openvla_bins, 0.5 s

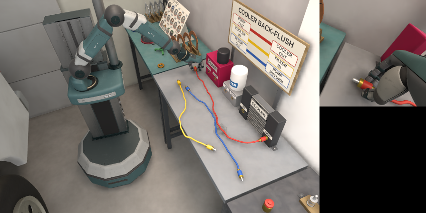R 221 -232 1487, 17 54 82, 99 -10 -13, 13, tips 15 30 125, 22 58 126, 4 57 125. Base. Camera 1696, -10 -70 -71

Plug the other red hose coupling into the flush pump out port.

111 134 123 156 152 137 0 128 124 129 128 130 130 128 128 128 128 128 128
